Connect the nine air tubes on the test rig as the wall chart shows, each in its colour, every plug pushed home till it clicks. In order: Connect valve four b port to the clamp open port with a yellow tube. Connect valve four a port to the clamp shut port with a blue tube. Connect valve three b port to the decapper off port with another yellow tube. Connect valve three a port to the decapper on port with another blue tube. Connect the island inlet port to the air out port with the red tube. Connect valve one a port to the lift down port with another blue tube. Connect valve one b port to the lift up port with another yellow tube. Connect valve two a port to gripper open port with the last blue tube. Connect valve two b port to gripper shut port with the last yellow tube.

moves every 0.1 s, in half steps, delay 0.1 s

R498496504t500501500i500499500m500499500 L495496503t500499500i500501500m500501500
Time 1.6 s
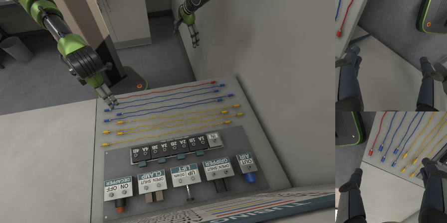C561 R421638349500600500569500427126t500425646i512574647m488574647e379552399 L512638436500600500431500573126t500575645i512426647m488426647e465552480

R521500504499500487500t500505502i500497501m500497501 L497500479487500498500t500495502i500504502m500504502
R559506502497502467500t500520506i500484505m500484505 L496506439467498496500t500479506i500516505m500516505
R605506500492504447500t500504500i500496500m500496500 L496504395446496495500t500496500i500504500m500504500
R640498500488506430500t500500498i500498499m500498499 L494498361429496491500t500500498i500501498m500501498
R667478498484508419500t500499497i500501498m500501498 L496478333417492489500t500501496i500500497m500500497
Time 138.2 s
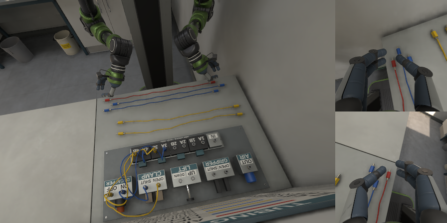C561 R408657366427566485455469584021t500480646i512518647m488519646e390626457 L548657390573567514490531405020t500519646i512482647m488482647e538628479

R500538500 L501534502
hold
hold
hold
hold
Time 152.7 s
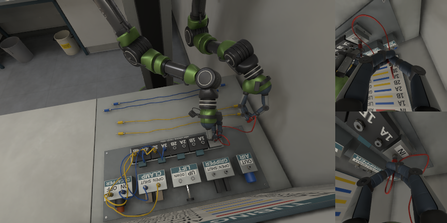C561 R536656306534586461547520586000t500499641i512498643m488510647e457621393 L568638319498572430592474470000t500503642i512500643m488486647e526636438

R488554503
R486556504
R486558504
R486558504
R489548504
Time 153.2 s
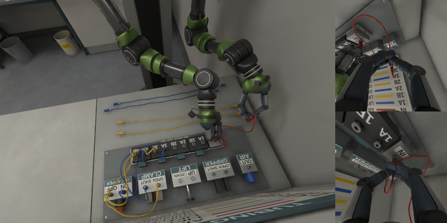C561 R536658306535585460548520585000t500498641i512497642m488510646e456621394 L567638319498571430592474470000t500503642i512500643m488486647e526636438

R489530502
R491514501
R491510501
hold
hold
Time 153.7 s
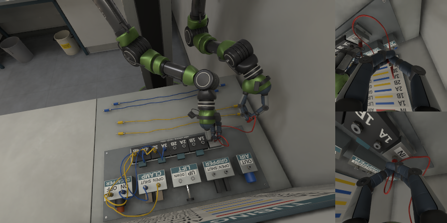C561 R536658305534586461548520586000t500498641i512497642m488510646e456622393 L568639319498572430592474470000t500503642i512500643m488486647e526636438

hold
R492508502t500525482i500483489m500471484
R491502505t500516489i500491494m500479489
R488498507t500498500i500508502m500495497
R486490511t500484504i500519504m500507500 L497494499
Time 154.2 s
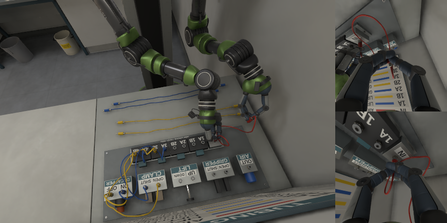C561 R536657306533586462547520586000t500497641i512500643m488510647e456622393 L568639319498572430592474470000t500503642i512500643m488486647e526636438

R477468521t500482505i500519504m500509500 L498484489
R471440529t500484504i500515503m500508500 L501476474
R470408532t500493501m500505500 L507468449
R469390530500498504500m500501500 L511468428
R462392525502496511500t500501500 L511472405
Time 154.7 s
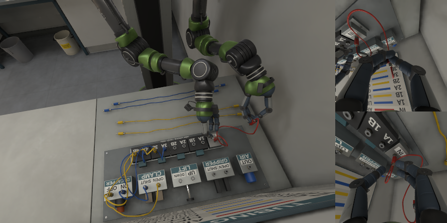C561 R531645310532587462547521586022t500480645i512518647m488520647e454623396 L569634312498572430592474470000t500503642i512500643m488486647e528635430

R449406524503494517500 L507478391500498500500
R428436527506490526500 L498484383
R407464532508486533500 L486490383500496500500t500485491i500509495m500521491
R385484538511482542500 L479494394t500481488i500512493m500524489
R369494541514480547500 L477496411500496500500t500478486i500514492m500526487
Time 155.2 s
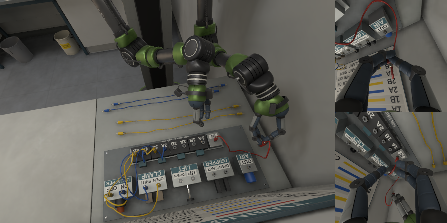C561 R519633315521592466538524589021t500481646i512518647m488519647e453624396 L569632291498572430592474471000t500503642i512500643m488486647e532631414

R353496546516476554500 L485502439t500475483i500516490m500529485
R340500551518472557500 L490512464t500476483
R328500556520470560500 L495532484499498498500t500481488i500511494m500525488
R320500558524468563500 L497550495t500486492i500506497m500521491
R314500560525466565500 L498564501t500489494i500504498m500518493
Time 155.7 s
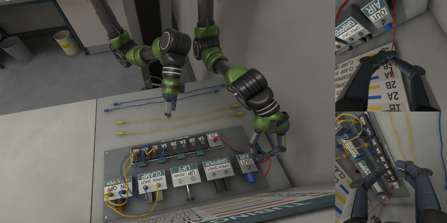C561 R484633326486597480509521597021t500481646i512518647m488519647e439631403 L567636281500572431593474473000t500503642i512502643m488486647e533628404

R312502559526464564500 L498568501
R314502560527464561500 L499560503
R316502559529464560500 L499546503
R322502557527464556500 L499528503
R330502555527464554500
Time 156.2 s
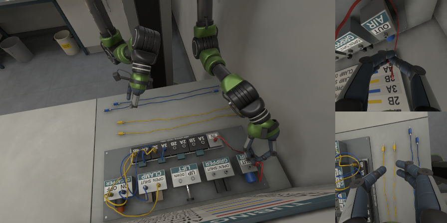C561 R450633337455588489482503598021t500481646i512518647m488519647e427635411 L567647281500572430593474473000t500503642i512501643m488486647e532629407

R342508552526466547500
R357518548523468542500
R376542542522472536500
R396568536518476531500
R420594529514482524500 L498498501
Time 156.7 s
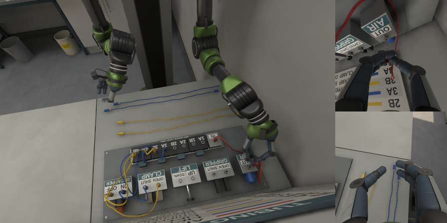C561 R418638347431572489462477589021t500481646i512518647m488519647e410635433 L567648281500572430593474473000t500503642i512501643m488486647e532629407

R441610521509486515500
R464616514505492509500
R482612509
R494592506501498502500
R498568504
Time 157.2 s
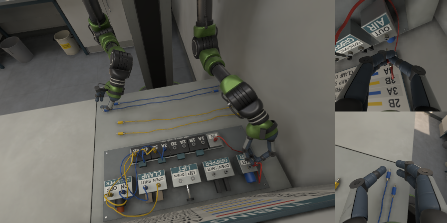C561 R410660350426567488459469586021t500481646i512518647m488519647e404632446 L566648281500572430593474473000t500503642i512501643m488486647e532629407

R499542503
hold
hold
hold
hold
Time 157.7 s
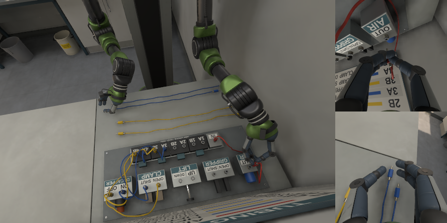C561 R410665350427567488458469586021t500481646i512518647m488519647e403632447 L566648280500572430593474473000t500503642i512501643m488486647e532629407

hold
hold
R501498502 L501498502
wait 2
R501500502 L504512502496502500500
L504524502493502497500
L505530504492504498500
L504526502493502497500
L504520502
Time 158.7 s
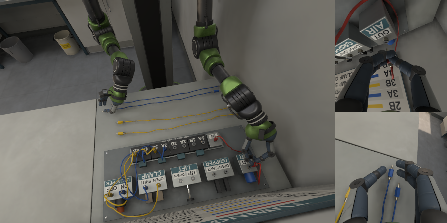C561 R410665350427567488458469586021t500481646i512518647m488519647e403632447 L567652280500570428592472473000t500503642i512501643m488486647e532630409

L501516502
L499516503
L499516503
L499516503
L499512503
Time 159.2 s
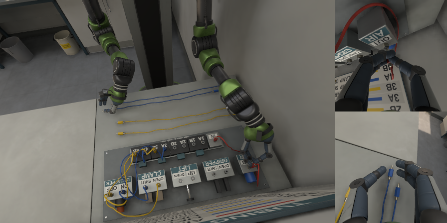C561 R410665350427567488458469586021t500481646i512518647m488519647e403632447 L567655280500569427592471473000t500503642i512501643m488486647e532630410

L499512503
L501514502t500485491i500509495m500521490
Lt500481489i500512494m500524489
Lt500478486i500514492m500526487
Lt500475482i500516490m500529485
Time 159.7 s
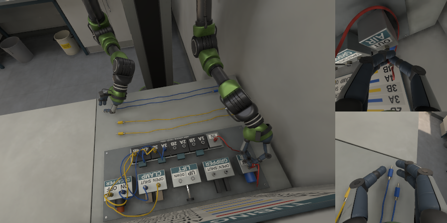C561 R410665350427567488458469586021t500481646i512518647m488519647e403632447 L567656281500568427592471473000t500503642i512501643m488487647e532630410

Lt500472479i500518488m500531483
Lt500471478i500519487m500533482
hold
hold
L499512503i500517488
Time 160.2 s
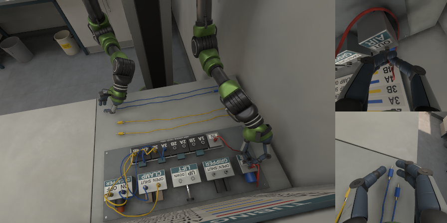C561 R410665350427567488458469586021t500481646i512518647m488519647e403632447 L568657280500568427592471473000t500503642i512504642m488487647e532630410

L498518504
L498522504
L498526504
hold
L499524503
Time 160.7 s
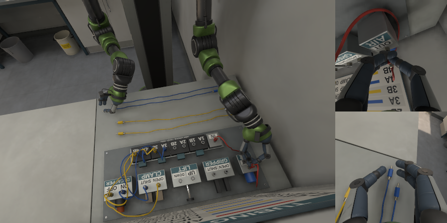C561 R410665350427567488458470586021t500481646i512518647m488519647e403632447 L567658281500568426592471473000t500503642i512504642m488487646e532630410

hold
L501520502
L501514502
L501508502
L501504502
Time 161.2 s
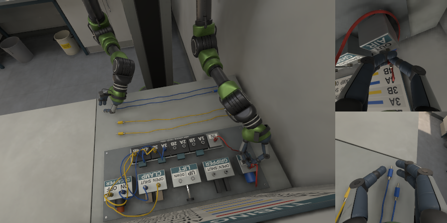C561 R410665350427567488458470586021t500481646i512518647m488519647e403632447 L567658281500568426592471473000t500503642i512504642m488487646e532630410

hold
hold
hold
L501502502t500484491i500509495m500518493
Lt500500499i500501500m500501500
L499500503t500502500i500499500m500499500
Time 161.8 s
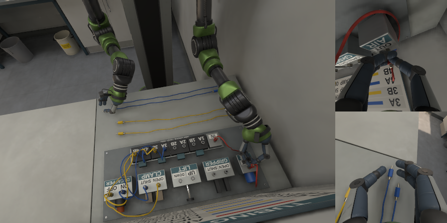C561 R410665350427567488458469586021t500481646i512518647m488519647e403632447 L567658281500568427592471473000t500503642i512503642m488487646e532630410

L501498502502500499500t500503500i500498499m500497500
L499488498512500500500t500503500i500497499m500496500
L498478497523500500500t500506501i500490501m500495500
L498468492535500500500t500508503i500488503m500496500
L499464491542502500500i500488504m500500499
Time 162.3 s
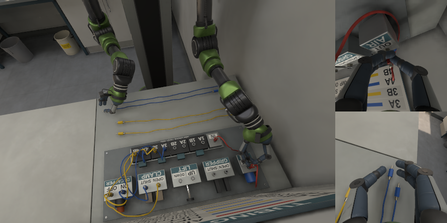C561 R410665350427567488458469586021t500481646i512518647m488519647e403632447 L567658280500572431592473472000t500506642i512499642m488482647e532629408

L499470491538502501500t500505502m500504500
L501478495528502500500i500496502m500505500
L501488497516500500500i500497501
hold
hold
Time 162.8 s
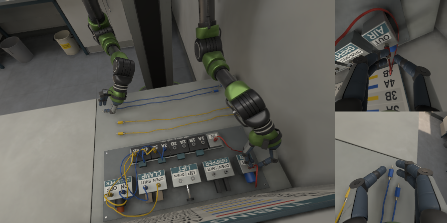C561 R410665350427567488458469586021t500481646i512518647m488519647e403632447 L568653279500586449592480466011t500514645i512487646m488485647e534624397

Lt500497501i500504500m500504500
Li500505500m500505500
Lt500496500i500505500m500505500
Lt500495500i500505500m500500499
Lt500495500i500502500m500499500
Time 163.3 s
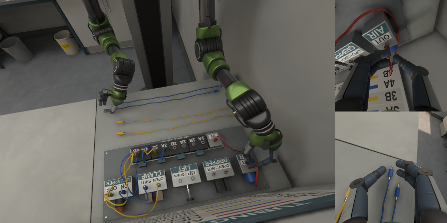C561 R410665350427567488458469586021t500481646i512518647m488519647e403632447 L567653279500586450592480465005t500511646i512490647m488488647e534624396

Lt500495500i500500499
L501500502t500497498i500504498m500505499
L501506502t500497497i500505498m500506498
L501514502t500498498
L502524503t500498499i500506498m500505498
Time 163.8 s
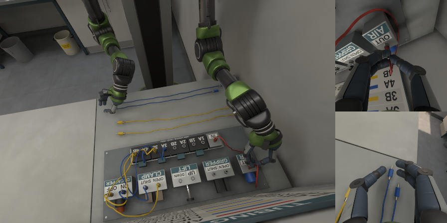C561 R410665350427567488458469586021t500481646i512518647m488519647e403632447 L567653279500586449592480466000t500506644i512493646m488489646e534624397

L503532505m500505499
L502542508t500497499m500506499
L504546507t500496498i500503499
L505548509504500500500t500495498m500507498
L507548508t500493498i500503499
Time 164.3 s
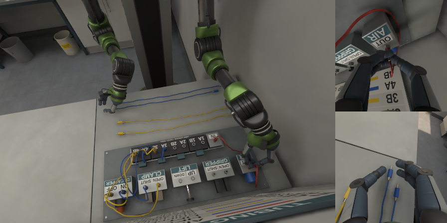C561 R410665350427567488458470586021t500481646i512518647m488519647e403632447 L567655279499585447592479466000t500507644i512497645m488490645e534624397

L507548508
L509544507t500491497i500503499m500507499
L508528505t500493497i500501499m500506499
L507512503t500497499i500499501m500504501
L507508503
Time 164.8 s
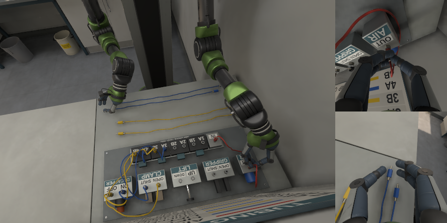C561 R410665350427567488458470586021t500481646i512518647m488519647e403632447 L567655279499585448592479465000t500507644i512498644m488490645e534624397

Lt500496499m500505500
Lt500495498i500501499m500506499
hold
Lt500494497i500503499m500508498
Lt500493497i500503499
L505510504t500495497i500501499m500507498
L505506504t500502499i500494500m500501499
L504502507t500511501i500487501m500495500
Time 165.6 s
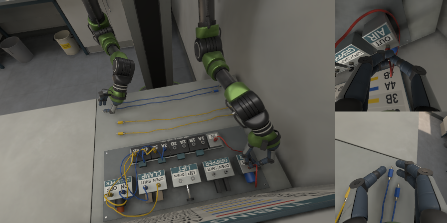C561 R410665350427567488458469586021t500481646i512518647m488519647e403632447 L567655279499586449592480465000t500506644i512497645m488489646e534624397

L504498511t500513502i500485502m500493501
L503482521t500512502m500492501
L501456532t500506501m500494501
L499424540m500497500
L497400546503502498500m500500501
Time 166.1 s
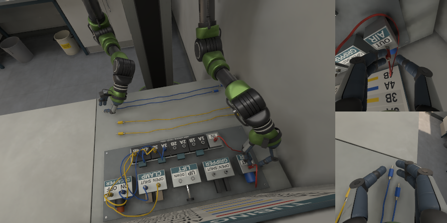C561 R410665350427567488458469586021t500481646i512518647m488519647e403632447 L568651282500586450592480465021t500520645i512482646m488481647e534625399

L495396554510508494500m500501500
L490408564520516486500
L484434582531526477500
L475462603541536471500
L471482627550546463500
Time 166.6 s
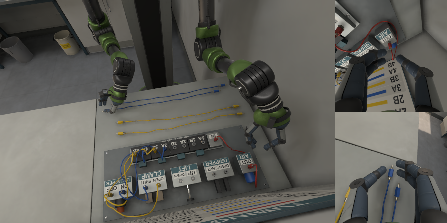C561 R410665350427567488458469586021t500481646i512518647m488519647e403632447 L566634295503591460586477455021t500520645i512482646m488481647e533626401

L466492646559554458500
L463498660565560452500
L460500671568566450500
L458500679570570446500
L457500682570572446500
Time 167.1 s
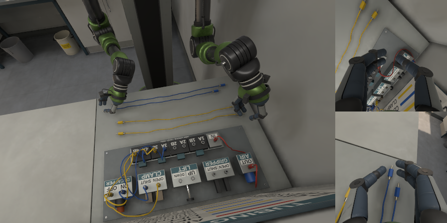C561 R410665350427567488459469586021t500481646i512518647m488519647e403632447 L561633322521597490558479421021t500520645i512482646m488481647e529631412

L459506678569570447500
L462512670564568450500
L466532658559562455500
L470556641551556460500
L475584618543546467500
